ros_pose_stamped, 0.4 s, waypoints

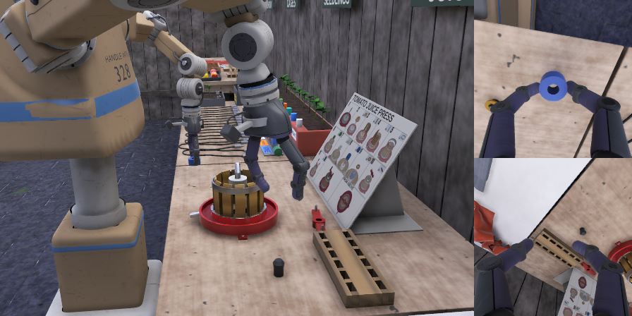R 375 -319 257, 21 2 -98, -59 80 -11, 56, tips 0 -37 146, 0 36 146. L 224 446 65, 1 0 -100, -19 98 0, 32, tips 0 25 146, 0 -24 146. Base. Camera 252 -998 533, 7 95 -31, 100 -9 -2
right_pose: {position: {x: 0.3746, y: -0.3192, z: 0.2566}, orientation: {x: -0.318, y: 0.942, z: -0.024, w: 0.102}}
right_gripper: {position: 0.0562}
right_thumb: {thumb_x: 0.0000, thumb_y: -0.0366, thumb_z: 0.1458}
right_index: {index_x: 0.0000, index_y: 0.0362, index_z: 0.1464}
left_pose: {position: {x: 0.2235, y: 0.4464, z: 0.0648}, orientation: {x: -0.097, y: 0.995, z: -0.002, w: 0.002}}
left_gripper: {position: 0.0317}
left_thumb: {thumb_x: 0.0000, thumb_y: 0.0248, thumb_z: 0.1456}
left_index: {index_x: 0.0000, index_y: -0.0235, index_z: 0.1458}
base: {forward: 0.0000, left: 0.0000, turn_left: 0.000}

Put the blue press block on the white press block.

right_pose: {position: {x: 0.3752, y: -0.3199, z: 0.2562}, orientation: {x: -0.318, y: 0.942, z: -0.023, w: 0.102}}
right_gripper: {position: 0.0567}
left_pose: {position: {x: 0.2689, y: 0.3134, z: 0.1360}, orientation: {x: 0.087, y: 0.996, z: -0.002, w: 0.000}}
left_gripper: {position: 0.0170}
left_thumb: {thumb_x: 0.0000, thumb_y: 0.0120, thumb_z: 0.1417}
left_index: {index_x: 0.0000, index_y: -0.0049, index_z: 0.1398}
